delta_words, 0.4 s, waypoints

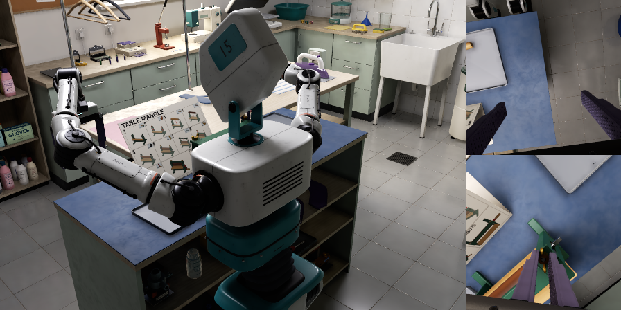R 39 695 1791, 0 100 -1, 99 0 -10, 17. L -487 633 1301, 0 100 0, -70 0 -71, 128. Base. Camera 922, -1 44 90, 100 2 0

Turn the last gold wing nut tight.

R right 0 open 21 B500500500
